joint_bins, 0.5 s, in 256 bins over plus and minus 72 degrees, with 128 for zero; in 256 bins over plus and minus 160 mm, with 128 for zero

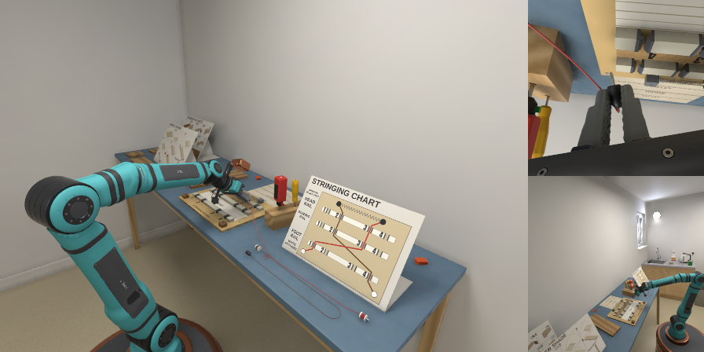R joints -7 -22 127 -35 38 27, 571 -12 102, 68 -26 -68, 10 96 -27, 13. Base. Camera -344 -758 662, 76 54 -36, 58 -81 2

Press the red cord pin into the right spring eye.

130 146 119 106 109 172 0 128 128 128
